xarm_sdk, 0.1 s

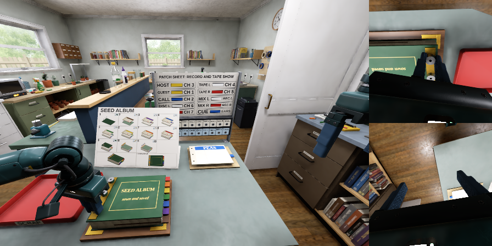R 329 -366 305, 0 0 -100, 0 100 0, 110. L 368 253 82, 1 -1 -100, 24 97 0, 19. Base. Camera 121 -4 475, 90 -4 -43, -4 -100 0
right.set_servo_cartesian([329.4, -365.9, 304.8, -180.0, 0.0, 179.9])
right.set_gripper_position(850)
left.set_servo_cartesian([368.3, 253.1, 82.5, -179.8, 0.6, 166.3])
left.set_gripper_position(145)
base.move(0.0, 0.0, 0.0)

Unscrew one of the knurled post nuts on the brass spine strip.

right.set_servo_cartesian([329.7, -365.9, 304.4, -180.0, 0.0, 179.9])
left.set_servo_cartesian([369.3, 253.2, 82.5, -179.3, 0.6, 196.8])
left.set_gripper_position(108)
